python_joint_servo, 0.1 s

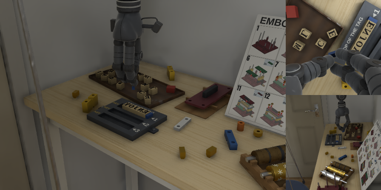R joints 74 29 -108 103 -67 -20 -16, 632 -83 82, 0 1 -100, -100 3 0, 0, tips 0 -9 176, 15 13 179, -15 5 176. Torso joints 894. Base. Camera -155 -378 423, 86 28 -43, 31 -95 -2
arm.servo_j([1.291, 0.501, -1.889, 1.797, -1.171, -0.343, -0.273])
arm.gripper.move(0.000)
arm.move_thumb(0.000, -0.009, 0.176)
arm.move_index(0.015, 0.013, 0.179)
arm.move_middle(-0.015, 0.005, 0.176)
torso.move(0.894)
base.move(0.000, 0.000, 0.000)

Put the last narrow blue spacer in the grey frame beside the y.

arm.servo_j([1.244, 0.510, -1.846, 1.830, -1.204, -0.379, 0.131])
arm.move_thumb(0.000, -0.001, 0.172)
arm.move_index(0.015, 0.002, 0.175)
arm.move_middle(-0.015, 0.004, 0.176)
torso.move(0.896)
